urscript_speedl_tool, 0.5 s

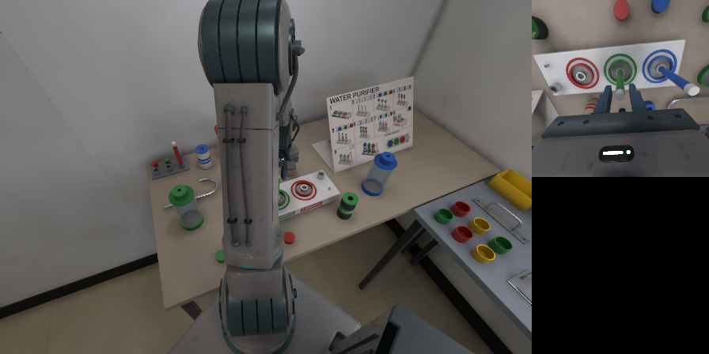R 37 603 522, 0 100 0, -93 0 -38, 30. Base. Head -52 49. Camera 1610, 0 75 66, 100 0 0

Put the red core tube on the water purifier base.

speedl(in_tool([-0.016, 0.013, -0.092, 0.00, 0.00, 0.00]), a=5)
rq_move(184)
set_base([0.000, 0.000, 0.000])
set_head([0.00, 0.00])
